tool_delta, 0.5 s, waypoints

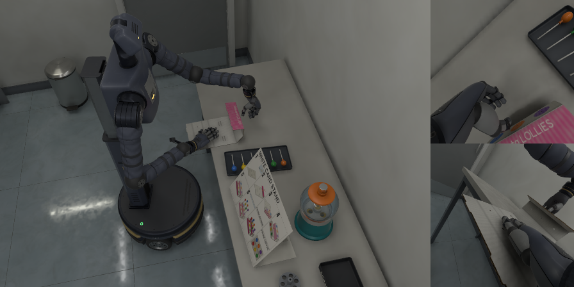R -159 1740 1404, 23 93 28, 57 -36 74, 30, tips 55 104 74, 27 143 97, 4 153 102, -18 144 99, -40 122 86. L 80 1607 1492, -49 87 -9, -85 -50 -17, 31, tips 15 -24 124, 21 -69 125, 4 -70 125, -13 -70 122, -28 -72 110. Base. Camera 2453, -4 78 63, 100 6 0

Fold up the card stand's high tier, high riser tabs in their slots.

R500488514511502500485t501500500i500494505m500483516r500496502l500500500 L500520506500500500501t500501500i500500500m499499500r500501500l500500500 B500500501
